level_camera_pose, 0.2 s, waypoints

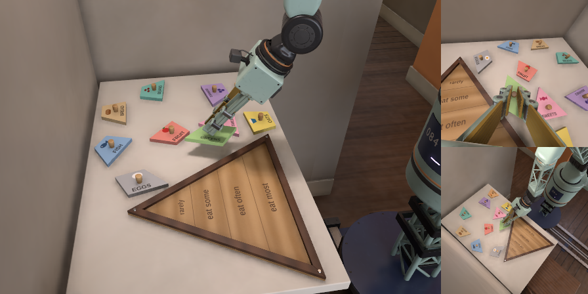R -17 606 805, -56 82 11, 17 -1 99, 14. Camera 698, 0 65 76, 100 0 0
R496651451444582511517499599014

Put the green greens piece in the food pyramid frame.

R499651445444583499499500600000
